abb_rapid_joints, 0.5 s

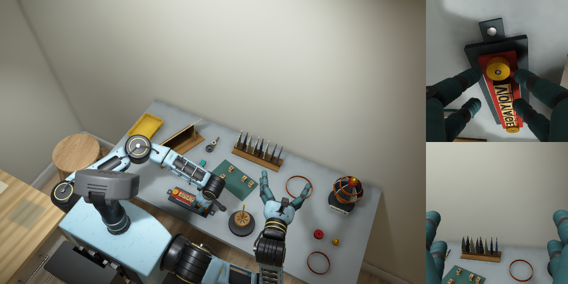R joints 19 46 60 140 -99 93 -77, 369 -390 458, 98 19 -9, 18 -98 -7, 112, tips 19 -66 131, 19 66 131, -19 66 131, -19 -66 131. L joints 97 -16 -111 75 98 -88 77, 382 -87 47, 7 30 -95, -98 21 -1, 33, tips 19 25 131, 19 -25 131, -19 -26 131, -19 26 131. Torso joints 697. Base. Camera -181 -451 1366, 52 29 -80, 46 -89 -1
T_ROB_R: MoveAbsJ [18.6,45.6,60.2,139.8,-99.2,92.9,-77.4], vmax, fine, tool0;
T_ROB_R: g_MoveTo 111.7;
T_ROB_R: Set_thumb [18.6,-65.9,131.2];
T_ROB_R: Set_index [18.6,65.7,131.2];
T_ROB_R: Set_middle [-18.6,65.7,131.2];
T_ROB_R: Set_ring [-18.6,-65.7,131.2];
T_ROB_L: MoveAbsJ [96.8,-16.1,-110.8,75.1,98.1,-87.5,76.9], vmax, fine, tool0;
T_ROB_L: g_MoveTo 33.2;
T_ROB_L: Set_thumb [18.6,24.7,131.2];
T_ROB_L: Set_index [18.6,-24.7,131.4];
T_ROB_L: Set_middle [-18.6,-25.7,131.5];
T_ROB_L: Set_ring [-18.6,25.6,131.2];
Set_torso [696.5];
Set_base [0.0,0.0,0.0];

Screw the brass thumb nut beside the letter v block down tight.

T_ROB_L: MoveAbsJ [93.6,-16.6,-109.8,69.3,102.7,-90.2,94.3], vmax, fine, tool0;
T_ROB_L: g_MoveTo 33.0;
T_ROB_L: Set_thumb [18.6,24.5,131.1];
T_ROB_L: Set_index [18.6,-24.6,131.5];
T_ROB_L: Set_middle [-18.6,-25.4,131.5];
T_ROB_L: Set_ring [-18.6,25.3,131.3];
Set_base [0.1,-0.1,0.0];
